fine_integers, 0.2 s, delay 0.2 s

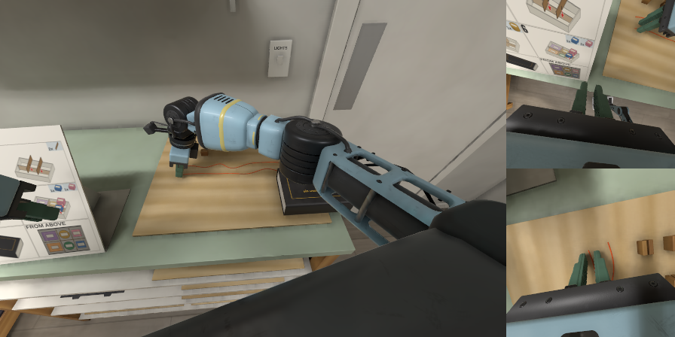R 610 74 930, 6 31 -95, 98 -19 0, 14. L 418 267 1089, 33 -8 -94, -22 -98 1, 14. Base. Head -18 47. Camera 153 -24 1379, 65 -21 -73, -31 -95 0
60962,7363,93010,-22487,-18584,-3634,1400,41763,26712,108925,30340,-3372,5254,1400,0,0,0,-3100,8253

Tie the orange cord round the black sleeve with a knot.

60971,7365,92846,-22469,-18622,-3615,1400,41761,26703,108931,30339,-3371,5257,1400,5,13,1,-3126,8253
